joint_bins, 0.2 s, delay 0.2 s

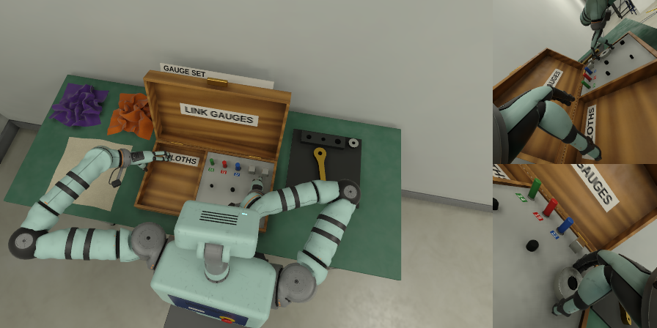R joints 103 44 -69 141 113 -132 159, 382 -41 58, -2 -3 -100, 100 6 -2, 67, tips 12 -1 105, 18 79 105, 3 78 105. L joints 95 133 -83 130 164 -52 -44, 381 330 127, 15 -21 -97, -57 78 -26, 81, tips 13 10 103, 18 -89 104, 3 -90 105. Torso joints 148. Base. Camera 96 -82 1107, 35 9 -93, 25 -97 0

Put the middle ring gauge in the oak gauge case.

138 133 133 127 139 132 123 210 128 128 128 128 128 128 128 128 128 128 128 128 128 128 128 128 255 128 128 128 128 128 128 128 128 128 128 128 128 128
